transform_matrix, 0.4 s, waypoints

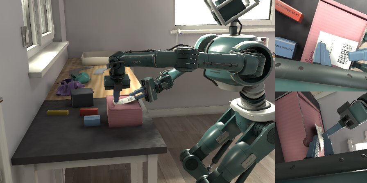R 511 27 100, 88 44 -19, 21 0 98, 13. L 589 35 95, 4 -37 -93, -99 -11 0, 0. Base. Camera 666 1312 480, -13 -96 -26, -99 14 -1
right matrix: -0.431 0.214 0.877 0.511 0.897 -0.005 0.442 0.027 0.099 0.977 -0.190 0.100; gripper: 0.013
left matrix: 0.101 -0.994 0.039 0.589 -0.921 -0.108 -0.374 0.035 0.376 0.001 -0.927 0.095; gripper: 0.000
base: 0.000 0.000 0.000

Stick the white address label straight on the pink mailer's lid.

right matrix: -0.433 0.239 0.869 0.488 0.894 -0.011 0.448 0.010 0.117 0.971 -0.209 0.109
left matrix: 0.102 -0.994 0.033 0.589 -0.923 -0.107 -0.369 0.035 0.370 0.007 -0.929 0.086
